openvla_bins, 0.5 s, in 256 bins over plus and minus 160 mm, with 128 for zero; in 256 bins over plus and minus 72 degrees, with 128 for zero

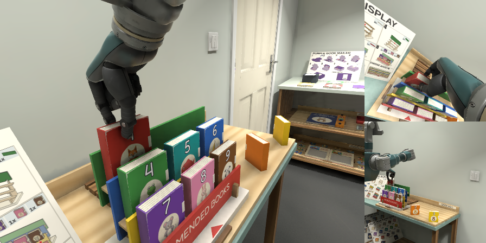R -95 9 312, 6 92 38, -75 -21 62, 8, tips 15 31 124, 15 63 125, 7 45 63, -10 43 56, -22 42 51. Base. Camera 373, -5 -94 -34

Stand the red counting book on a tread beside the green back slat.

129 131 129 128 127 127 30 127 117 130 126 138 130 128 128 128 128 128 128 128 128 128 128 128 128
